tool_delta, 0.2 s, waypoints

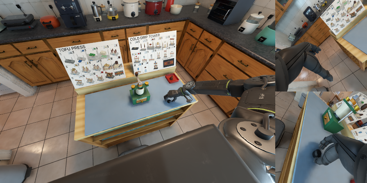R 254 650 377, 0 100 0, -98 0 21, 36, tips 13 15 104, 20 63 105, 5 64 105, -9 34 55, -18 32 50. L -547 280 45, 0 100 0, 29 0 -96, 81, tips 13 10 103, 18 -89 104, 3 -89 105, -11 -90 102, -24 -88 86. Base. Head -17 54. Camera 1466, 0 81 58, 100 0 0

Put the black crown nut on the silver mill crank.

R500499511500500500501t500499500m500500500r500500500l501500499 L500500500 B500500500
